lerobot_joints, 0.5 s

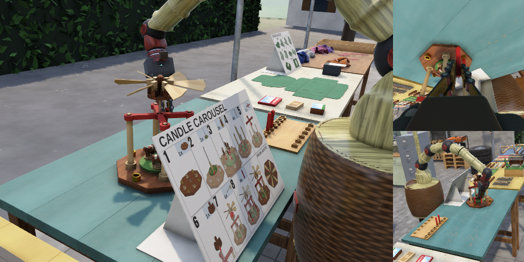R joints 31 49 22 55 13 81 22, 604 -276 138, -27 42 -87, -85 -53 2, 12. Torso joints 318. Base. Camera 352 740 500, 13 -92 -38, -99 -16 5
{"j1.pos": 31.2, "j2.pos": 48.7, "j3.pos": 21.8, "j4.pos": 55.4, "j5.pos": 12.6, "j6.pos": 81.3, "j7.pos": 22.3, "grip.pos": 9, "t1.pos": 318.0, "forward.pos": 0.0, "left.pos": 0.0, "turn_left.pos": 0.0}

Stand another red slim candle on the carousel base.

{"j1.pos": 28.8, "j2.pos": 64.0, "j3.pos": 14.0, "j4.pos": 42.2, "j5.pos": 29.6, "j6.pos": 92.6, "j7.pos": 38.3, "grip.pos": 0, "t1.pos": 318.0, "forward.pos": 0.1, "left.pos": 0.1, "turn_left.pos": 0.0}
